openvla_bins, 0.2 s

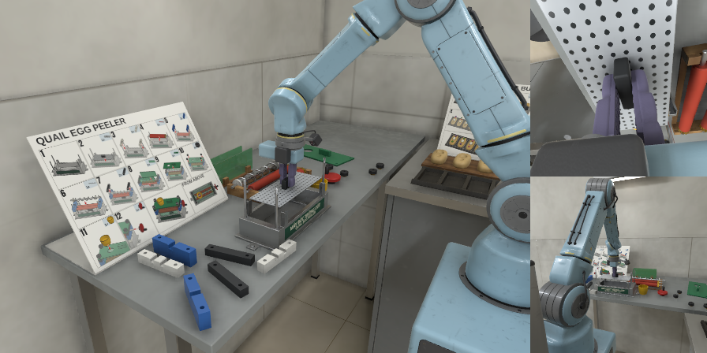R 59 10 921, 1 92 39, -83 -21 52, 11. Base. Camera 474, 0 -93 -38

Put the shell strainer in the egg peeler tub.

128 133 130 128 127 128 0 128 128 128
